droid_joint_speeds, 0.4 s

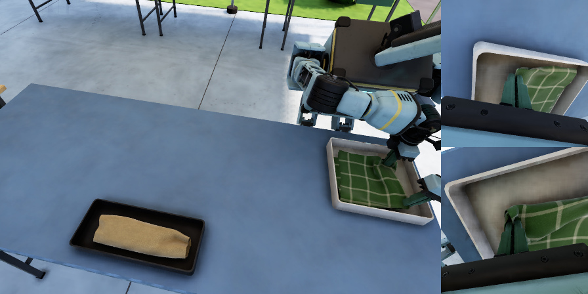R joints 142 1 -98 98 108 -80 6, 401 80 45, 0 0 -100, 100 -4 0, 3. L joints 127 34 -88 90 107 -76 53, 565 101 44, -1 -38 -92, -2 -92 38, 2. Torso joints 319. Base. Camera 1044 -455 750, -64 -8 -76, -16 99 3

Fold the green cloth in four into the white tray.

[-0.07, -0.12, -0.04, -0.11, -0.06, 0.03, 0.01, 0.98, -0.07, 0.08, -0.01, 0.04, -0.04, 0.04, -0.06, 1.00, 0.000, 0.000, 0.000, 0.000]
